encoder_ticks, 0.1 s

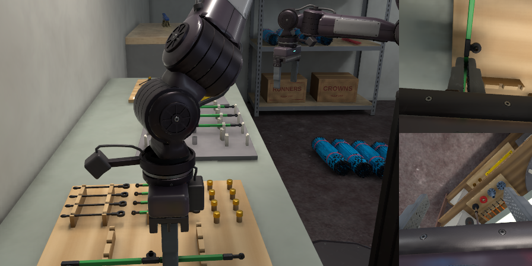R joints -17 5 -15 114 1 -97 14, 352 -148 81, 0 0 -100, 0 100 0, 110. L joints 10 81 -126 36 35 39 -18, 31 786 58, 0 0 -100, 68 -73 0, 5. Torso joints 818. Base. Camera -298 1130 412, 59 -73 -35, -78 -63 0
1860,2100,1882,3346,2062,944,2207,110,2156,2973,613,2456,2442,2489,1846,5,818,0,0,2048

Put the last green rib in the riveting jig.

1860,2100,1882,3348,2062,943,2207,110,2355,3065,558,2584,2259,2501,1659,0,817,0,0,2048
